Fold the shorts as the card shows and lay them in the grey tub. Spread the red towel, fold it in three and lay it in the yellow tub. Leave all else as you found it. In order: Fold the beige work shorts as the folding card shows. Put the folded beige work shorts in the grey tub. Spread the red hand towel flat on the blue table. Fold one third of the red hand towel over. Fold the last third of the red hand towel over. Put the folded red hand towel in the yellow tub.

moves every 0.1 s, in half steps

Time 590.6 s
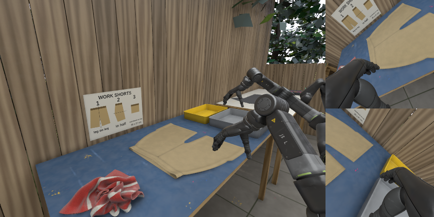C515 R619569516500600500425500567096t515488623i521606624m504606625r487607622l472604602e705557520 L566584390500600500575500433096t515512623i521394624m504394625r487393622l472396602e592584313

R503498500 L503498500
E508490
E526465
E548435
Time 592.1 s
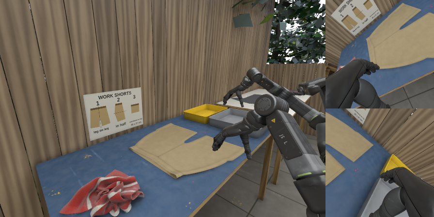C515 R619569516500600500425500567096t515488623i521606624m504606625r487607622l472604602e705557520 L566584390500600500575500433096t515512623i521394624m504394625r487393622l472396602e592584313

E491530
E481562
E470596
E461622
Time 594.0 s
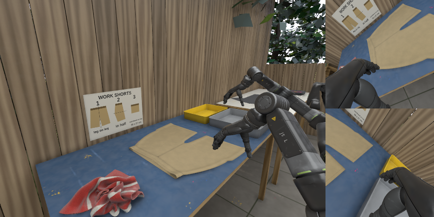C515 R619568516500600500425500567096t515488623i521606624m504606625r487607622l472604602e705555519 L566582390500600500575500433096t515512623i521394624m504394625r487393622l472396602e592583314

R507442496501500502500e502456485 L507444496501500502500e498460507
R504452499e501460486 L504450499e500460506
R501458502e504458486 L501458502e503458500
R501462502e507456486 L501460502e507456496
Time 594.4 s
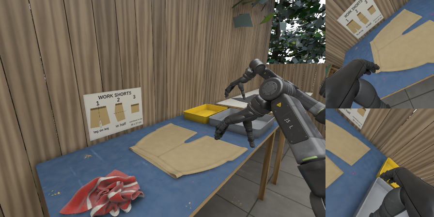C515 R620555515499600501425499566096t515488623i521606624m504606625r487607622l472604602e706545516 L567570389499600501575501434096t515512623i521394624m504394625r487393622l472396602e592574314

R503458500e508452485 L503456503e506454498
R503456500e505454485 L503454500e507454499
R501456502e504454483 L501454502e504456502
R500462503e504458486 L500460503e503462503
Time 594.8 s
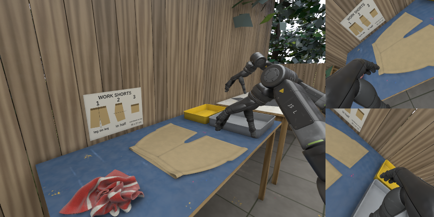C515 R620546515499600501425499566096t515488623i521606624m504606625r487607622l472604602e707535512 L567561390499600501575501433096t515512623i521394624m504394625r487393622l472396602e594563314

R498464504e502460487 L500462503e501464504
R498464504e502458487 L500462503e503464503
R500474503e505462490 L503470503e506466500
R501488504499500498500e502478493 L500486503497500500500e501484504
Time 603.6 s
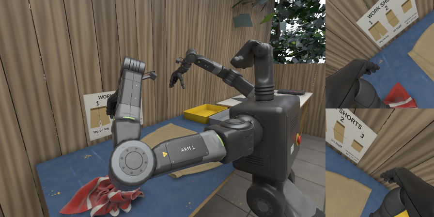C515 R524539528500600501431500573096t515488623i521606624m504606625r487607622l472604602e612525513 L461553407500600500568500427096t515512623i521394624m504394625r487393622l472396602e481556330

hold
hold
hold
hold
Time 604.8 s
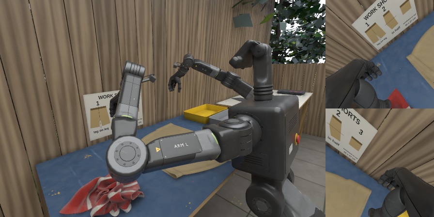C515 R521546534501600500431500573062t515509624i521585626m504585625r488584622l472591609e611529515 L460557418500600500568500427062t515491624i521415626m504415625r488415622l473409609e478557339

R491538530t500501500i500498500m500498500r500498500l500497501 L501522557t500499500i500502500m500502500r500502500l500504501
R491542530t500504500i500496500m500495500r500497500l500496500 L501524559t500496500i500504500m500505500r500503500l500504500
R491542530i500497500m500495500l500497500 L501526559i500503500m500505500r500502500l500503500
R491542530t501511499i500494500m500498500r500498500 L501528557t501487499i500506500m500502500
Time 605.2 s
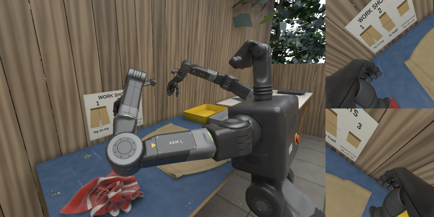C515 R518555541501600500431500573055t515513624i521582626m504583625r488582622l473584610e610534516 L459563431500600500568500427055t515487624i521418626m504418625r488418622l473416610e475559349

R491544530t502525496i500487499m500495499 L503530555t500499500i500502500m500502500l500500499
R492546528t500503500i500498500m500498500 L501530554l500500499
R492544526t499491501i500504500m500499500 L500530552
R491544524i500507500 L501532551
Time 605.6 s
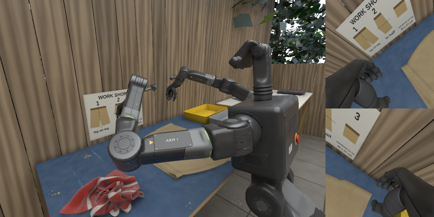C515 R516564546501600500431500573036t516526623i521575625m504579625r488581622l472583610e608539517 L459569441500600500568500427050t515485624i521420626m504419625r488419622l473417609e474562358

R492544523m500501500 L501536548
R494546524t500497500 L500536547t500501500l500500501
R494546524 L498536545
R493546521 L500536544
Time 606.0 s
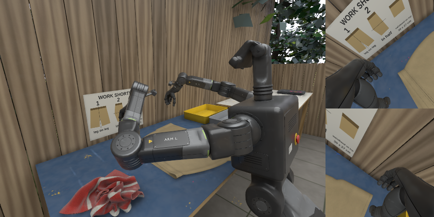C515 R514575552501600500431500573051t515514625i521580625m504580625r488581622l472583610e607544517 L459577452500600500568500427052t515486624i521420626m504419625r488419622l472417609e474566365

R493546519500500503500 L501538542e502514530
R493546519 L500538541e502512527
R495546517500500500500 L500538538
R495548517 L500540538
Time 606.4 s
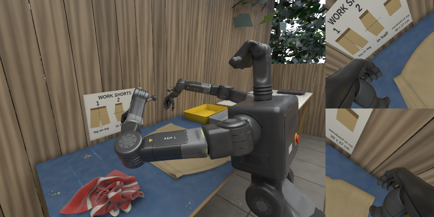C515 R512587556500600500431500573052t515514625i521580625m504580625r488581622l472583610e605549517 L458587463500600499568500427052t515486624i521420626m504419625r488419622l473417610e474569372

R493548516 L498540537
R495550514499500499500 L499542535500500500500
R495550514 L499546533
R496550513 L498548531499500499500
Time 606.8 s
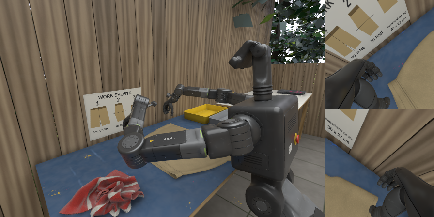C515 R510598560501600499431502573052t515514625i521580625m504580625r488581622l472583610e602555516 L457597470500600499568499427052t515486624i521420626m504419625r488419622l473417610e475573377

R497548511500500500500 L498548528
R497544511499500499500 L499546524
R497536509 L499540518499498499500
R497532506 L499536516
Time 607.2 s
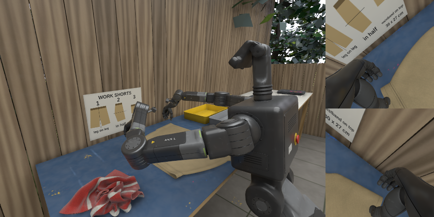C515 R509608563502600498431503572052t515514625i521580625m504580625r488581622l472583610e598559515 L457608476502600498569497427052t515486624i521420626m504419625r488419622l473417610e477577382

R499526504500500500500 L499528513500500500500
R500520503 L502522510
R500514500 L502516507500500500500
R501508499 L502510504
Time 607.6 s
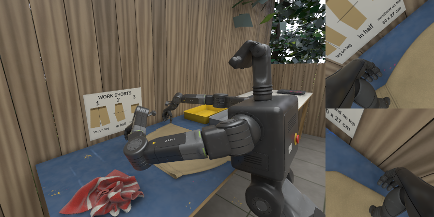C515 R509613564502600498431503572052t515514625i521580625m504580625r488581622l472583610e597562514 L457613478502600497569497427052t515486624i521420626m504419625r488419622l473417610e478580384

R503502500
hold
hold
L501498499
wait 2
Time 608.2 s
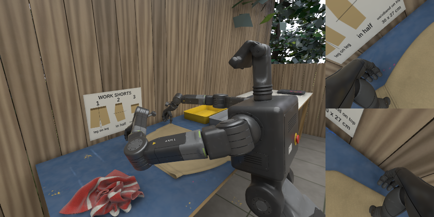C515 R509614564502600498431503572052t515514625i521580625m504580625r488581622l472583610e597562514 L456614479502600498569497427052t515486624i521420626m504419625r488419622l473417610e478580384

R503496497 L501496499
R504496496 L503494497
hold
R504496498 L503496500
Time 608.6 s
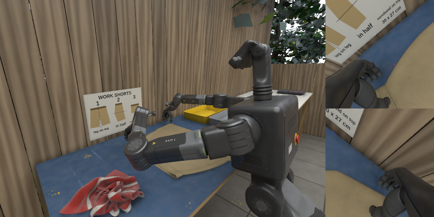C515 R509614564502600498431503572052t515514625i521580625m504580625r488581622l472583610e597562514 L457614479502600498569497427052t515486624i521420626m504419625r488419622l473417610e478580384

hold
hold
R501500499 L501500499
R501504499 L501504499
R503508497 L501508499e500498500
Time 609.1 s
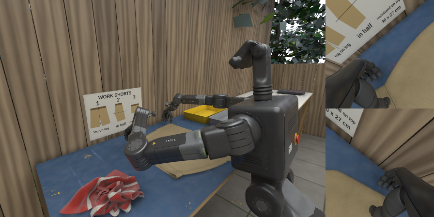C515 R509614564502600498431503572052t515514625i521580625m504580625r488581622l472583610e597562514 L457615479502600498569497427052t515486624i521420626m504419625r488419622l473417610e479580384

R503510497 L500510500
R501510499 L500508500
R501510499 L500510500
R501510499 L500510500
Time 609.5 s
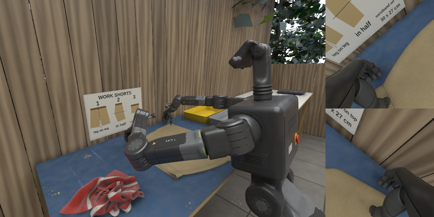C515 R509617564502600498431503572052t515514625i521580625m504580625r488581622l472583610e597564514 L456617479502600498569497427052t515486624i521420626m504419625r488419622l473417610e479581384

R503508497 L501510499
R503508497 L501508499
R503508500 L501508499
R501510499499500499500 L500510500
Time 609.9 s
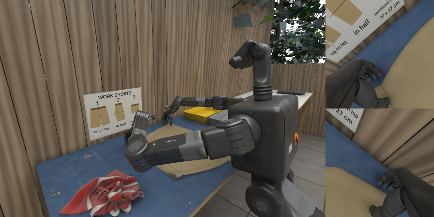C515 R509619564502600498431503572052t515514625i521580625m504580625r488581622l472583610e596565513 L456620479502600497569497427052t515486624i521420626m504419625r488419622l473417610e479582384

R501508499 L501508501
hold
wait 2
R503498497 L501498499
R503500497 L501500499
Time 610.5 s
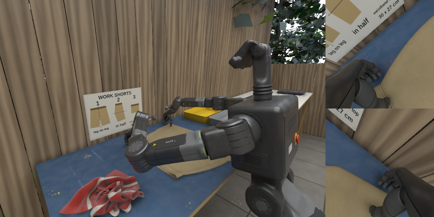C515 R508620563503600497431504572052t515514625i521580625m504580625r488581622l472583610e595565513 L456621479502600497569497427052t515487624i521420626m504419625r488419622l473417610e479582384

R504502498 L501504499
R503504500
R501504499 L501506499
R501506499
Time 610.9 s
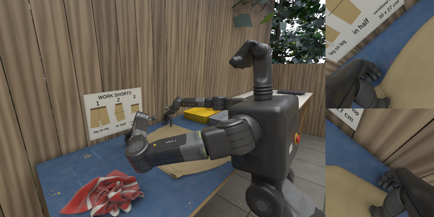C515 R509621564502600497431504572051t515514625i521580625m504580625r488581622l472583610e595566513 L456621479502600498569497427052t515487624i521420625m504420625r488419622l473417610e479582384

hold
R503506497
hold
Ri500501501 Lt501499500
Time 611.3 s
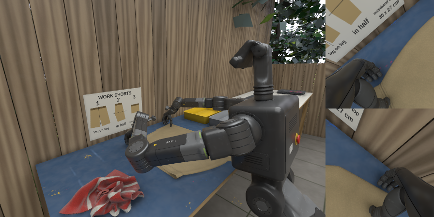C515 R509621564502600498431503572052t515513625i521580625m504580625r488581622l472583610e595566513 L456621479502600498569497427052t515487624i521420625m504420625r488419622l473417610e479582384

Rm500501501
hold
Li500499500
R503508497500500500500
R503508497501500501500m500501500 L503506497501500501500
R503506497503500503500 L503506497504500504500
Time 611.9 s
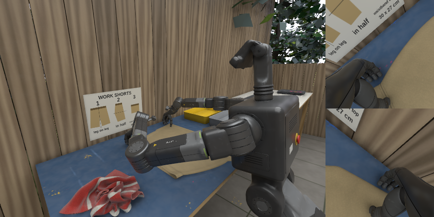C515 R509621564501600499431501573052t515513624i521579626m504580625r488581622l472583610e596566513 L456621479501600499569498427052t515487624i521420625m504420625r488419622l473417610e479583384

R503506497504500504500i501502500 L503506497504500504500
L503506497503500503500
R504506498501500501500i500500499 Lt501498500
Rm500499500
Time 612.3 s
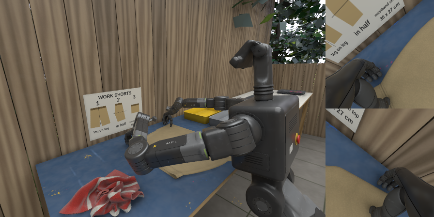C515 R509621563499600501431499572053t514513624i521581626m504581625r488581622l472583610e598566514 L456620479500600501568501427052t515487624i521419625m504420625r488419622l473417610e479583382

Rt501500500
Lt501499500
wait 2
R503506497t501505500i500495500m500495500r500495500l500497500 Lt500495500i500505500m500505500r500505500l500503500
R504506496 L503506497
R507506496t501505500m500495500r500495500l500497500 L506506494i500505500m500505500r500505500l500503500
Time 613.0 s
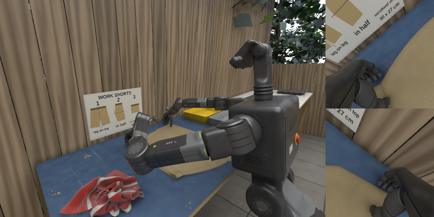C515 R509621563499600501431499572047t514515624i521577625m504576625r488577622l472581610e599566515 L456621479500600501568501427048t514486624i521423625m504423625r488422622l472419610e479583382

R507506496t501504500i500496500m500495500r500495500l500497500 L506506494i500505500m500505500r500505500l500503500
R506506494t500504500i500496500m500495500r500495500l500497500 L506506494t501496500i500505500m500505500r500505500l500503500
R506506494i500496501m500495500r500495500l500497500 L506506494t501496500i500505500m500505500r500505500l500503500
R507504496t500503501i500496501m500495500r500495500l500497500 L506506494i500505500m500505500r500505500l500503500
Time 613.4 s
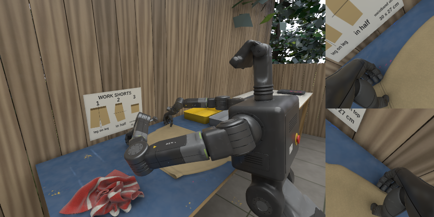C515 R510621562499600501431499572038t514519624i521573625m504571625r488572622l472578610e601566516 L457621478500600501569501427038t515482624i521428625m504428625r488427622l472422610e479583381

R507504496t501503501i500495500m500495500r500495500l500497500 L506504494t500497501i500505500m500505500r500505500l500504500
R507506496t501503501i500493500m500494500r500495500l500496500 L506506494t500497501i500506500m500505500r500505500
R507506496t500504500i500493500m500494500r500495500l500496500 L506506494t500497501i500506500m500505500r500505500l500504500
R506506494t500505500i500494500m500494500r500495500l500496500 L507506493t501496500i500506500m500505500r500505500l500504500
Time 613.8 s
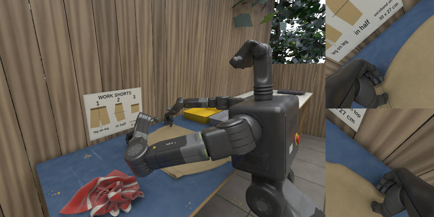C515 R511621561499600501431498573026t515524625i521566626m504564626r488565622l472573610e603566516 L458620477499600501568501427027t514477624i521435626m504435626r488434622l472427610e479584380

R506506494t500505500i500493500m500494500r500495500l500496500 L507506493t501495500i500506500m500506500r500505500l500504500
R508506494t500505500i500493500m500494500r500495500l500495500 L506506494t501495500i500506500m500506500r500505500l500505500
R508506494t501505500i500493500m500494500r500495500l500495500 L506506494i500507499m500506499r500505500l500505500
R507506496t501505500i500493499m500494499r500495500l500494500 L506506494t501496500i500507499m500506499r500505500l500506500
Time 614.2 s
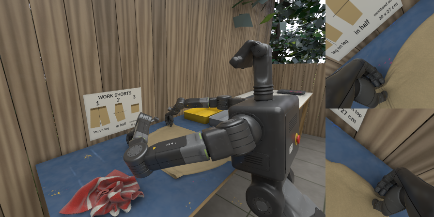C515 R512621560498600501431498572013t515530624i521558626m504557626r488559622l472567610e604566517 L459620476499600501568501427015t514471624i521442626m504441626r488440622l472433610e479584379

R507506496t500504500i500493499m500494499r500494500l500494500 L506506494t501495500i500506500m500506500r500505500l500506500
R507506496t500505500i500493499m500494499r500494500l500494500 L507506493i500505500r500505500l500506500
R506506494t500505500m500495500r500494500l500494500 L507506493t500495500i500506499m500505500r500506500l500506500
R507506496t500506500i500494499m500494500r500494500l501494500 L506506494t500495500i500507498m500506499r500506500l500506500
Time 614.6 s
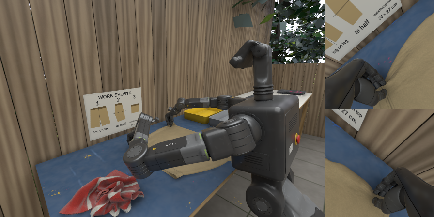C515 R512621559498600501431498572004t515533625i521552626m504552626r488552622l472560610e605566518 L460620475499600501568502427006t515467624i521447626m504446626r488446622l472440610e479584378

Rt500507499r500495500l501494500 Lt500495500m500507499r500506500l501506500
R506508497t500507498m500496498l500493500 Lt501497500i500505499m500504499l501507499
Rt502523492i498487495m501492496l500493499 Lt502484495i499509497m500506497r500503499l500507499
R504506498t504536483i497480491m501488493 Lt504469487i498517493m501510495
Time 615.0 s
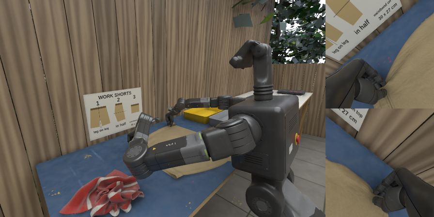C515 R512621559498600501431498572001t515535625i522551626m504550626r488547622l472552610e606566518 L460620475499600501568502427003t515467625i522449626m504449627r487452622l472449609e479584378

R504506498t505541478i497477488m502487492 Lt506458478i497523488m501513492
Rm502487493l500499500 L501506496
Ri497477488 Lt506460479m500513493
Rt505539479i497476488
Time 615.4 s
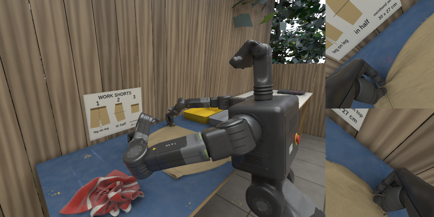C515 R512621559498600501431498572000t516537624i522551626m504549626r488547622l472549609e606566518 L460620475499600501568502427000t515464624i521449626m507448626r487453621l472451609e479584378

hold
Li497524488m503513493
Lt505461479i497525488
hold
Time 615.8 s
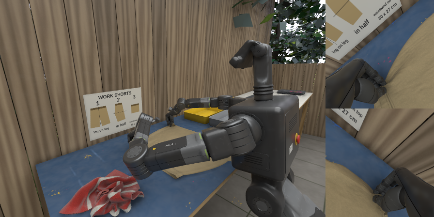C515 R513621559498600501431498572000t516537624i522551626m505549626r488547622l472549609e606566518 L460620475499600501568502427000t516463624i522449626m502451625r488453621l472451609e479584378

hold
R504502498 L501502496t505460479m503512494
R507496496 L501500496
R508486494 L503494494501498501500
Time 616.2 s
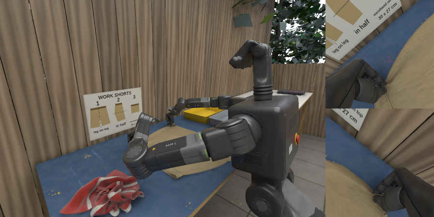C515 R513620559499600501431498572000t516537624i522551626m505549626r488547622l472549609e607566518 L460620475499600501569501427000t516463624i522449626m505451626r488453621l472451609e479584378

R508476491501500501500 L506488494m500513493
R508468491 L506482494
R511466491 L506480494500500503500
R508466491 L506480494
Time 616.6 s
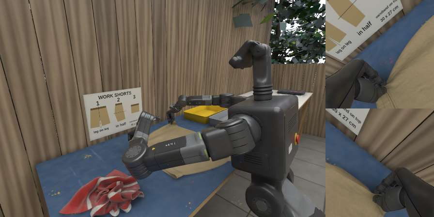C515 R514614557498600502431497572000t517537624i522551626m505549626r488547622l472549609e610563520 L461617474498600502569503428000t516463625i522449626m505451626r488453621l472451609e478583377

R508468491501500501500 L504480496501500501500
R508468491 L504480496
R508466491 L506480494
R510468490 L506480494501500501500
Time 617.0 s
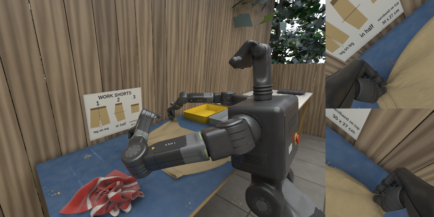C515 R516607556497600503431496572000t517537624i522551626m505549626r488547622l472549609e612560520 L462613473497600503569504428000t516463625i522449626m505451626r488453621l472451609e478582376

R511468491 L504480496
R510468493501500501500 L504480496
R508470491 L504482496501500501500
R507476493 L504486496
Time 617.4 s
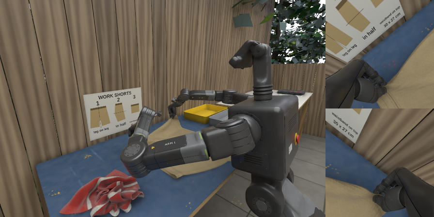C515 R517601554497600503431495572000t517537624i522551626m505549626r488547622l472549609e615557521 L462610472496600504569505428000t516463625i522449626m505451626r488453621l472451609e477581375

R504482496 L503490497
R503490497
L501496499
hold
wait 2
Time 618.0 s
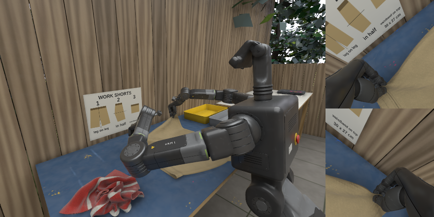C515 R518600554497600503431495572000t517537624i522551626m505549626r488547622l472549609e615556521 L463609472496600504569505428000t516463625i522449626m505451626r488453621l472451609e477581375

R503490497501500501500 L501496499
R506482494 L501492499501500501500
R510470490503502503500 L503488497503500503500
R511460486503500503500 L504486496503500503500
